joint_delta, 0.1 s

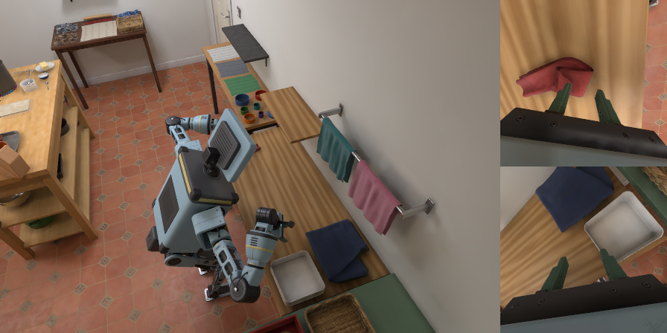R joints 128 88 -54 136 -80 101 -107, 373 -380 1034, 43 -1 -90, -38 -91 -17, 60. L joints 120 106 -93 126 88 -71 -93, 361 484 818, 22 -9 -97, -89 38 -24, 46. Torso joints 316. Base. Camera 17 -1094 2349, 19 65 -73, 94 -33 -4

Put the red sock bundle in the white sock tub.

R500500500499500500500500 L498498497499497504501500 B500500500
